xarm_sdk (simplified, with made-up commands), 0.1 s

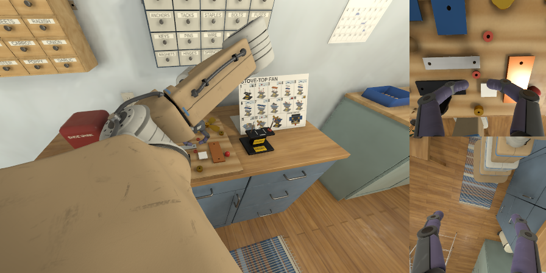R 295 -181 255, 0 0 -100, 0 100 0, 126, tips 0 -74 146, 0 74 147. L 207 511 52, 0 0 -100, 97 -23 0, 30, tips 0 23 131, 0 -23 131. Base. Head 65 42. Camera 54 77 521, 31 67 -67, 91 -42 0
right.set_servo_cartesian([295.2, -181.2, 254.8, -180.0, -0.1, 179.9])
right.set_gripper_position(850)
right.move_thumb(0.0, -74.4, 146.1)
right.move_index(0.0, 73.7, 146.7)
left.set_servo_cartesian([206.8, 511.0, 52.4, 179.9, -0.2, 76.6])
left.set_gripper_position(201)
left.move_thumb(0.0, 23.4, 130.6)
left.move_index(0.0, -23.1, 131.0)
base.move(0.0, 0.0, 0.0)
head.move(65.0, 42.1)

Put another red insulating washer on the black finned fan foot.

right.set_servo_cartesian([295.4, -181.2, 254.8, -180.0, -0.1, 179.9])
right.move_index(0.0, 73.6, 146.8)
left.set_servo_cartesian([205.7, 509.4, 46.0, 179.9, -0.2, 76.6])
left.move_thumb(0.0, 24.2, 130.4)
left.move_index(0.0, -23.4, 130.9)
